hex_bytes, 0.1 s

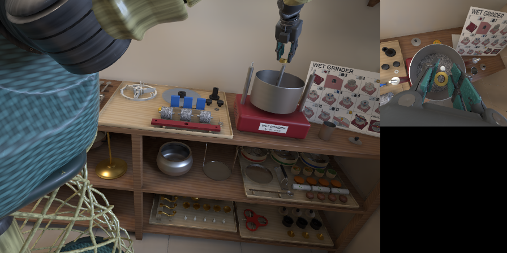R 414 237 977, 33 85 40, 82 -5 -58, 30. Base. Camera 581, 5 54 84, 100 -10 0

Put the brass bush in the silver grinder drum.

84E801836800800800FFF800800800
